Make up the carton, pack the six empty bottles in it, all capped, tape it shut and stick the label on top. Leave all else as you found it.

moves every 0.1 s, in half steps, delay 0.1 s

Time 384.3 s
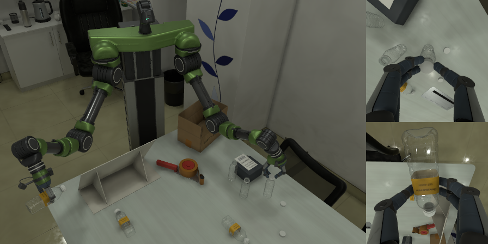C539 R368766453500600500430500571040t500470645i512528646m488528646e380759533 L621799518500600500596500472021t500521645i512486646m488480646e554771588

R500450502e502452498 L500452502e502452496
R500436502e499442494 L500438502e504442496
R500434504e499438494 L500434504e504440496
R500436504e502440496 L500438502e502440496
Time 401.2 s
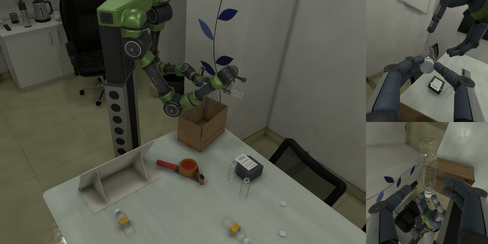C539 R571730619512586550462550422065t500459645i512540646m488541646e494747593 L557741634592510462464483408021t500522645i512487646m488481646e450757728

R503574532505506516500t500505500i500495500m500495500
R503566532t500505500i500495500m500495500
R500544526t500505500i500495500m500495500
R499528516t500505500i500495500m500495500
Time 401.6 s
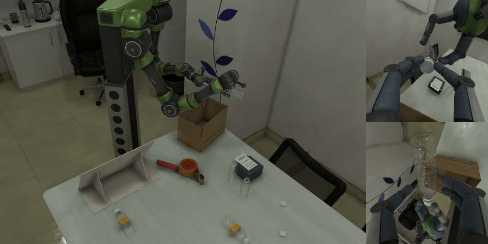C539 R572741624507585552456549425055t500464645i512535646m488536646e489750596 L557741634592510462464483408021t500522645i512487646m488481646e450757728

R499512508t500505500i500495500m500495500
R498504504t500505500i500495500m500495500
Rt500505500i500495500m500495500
Rt500505500i500495500m500495500
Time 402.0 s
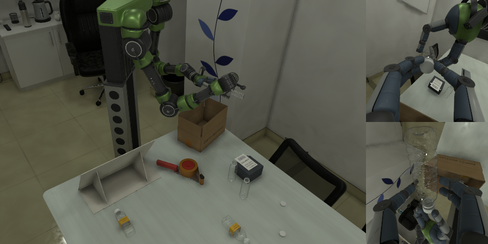C539 R572743625507585552456549425044t500469645i512530647m488531646e488750596 L557741634592510462464483408021t500522645i512487646m488481646e450757728

Rt500501500i500495500m500495500
Rt500503500i500498500m500499500
Rt500510498i500494499m500494499
Rt500517495i500489497m500490497
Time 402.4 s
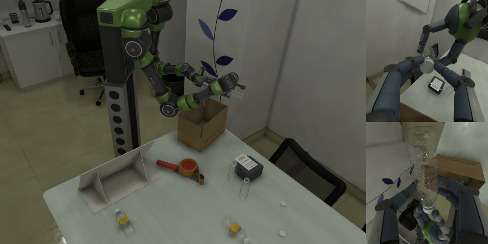C539 R572743625507585552456549425041t500470646i512528647m488528647e488750596 L557741634592510462464483408021t500522645i512487646m488481646e450757728

Rt500518494i500487496m500487496
Rt500518494i500485496m500486496
hold
Rt500516495
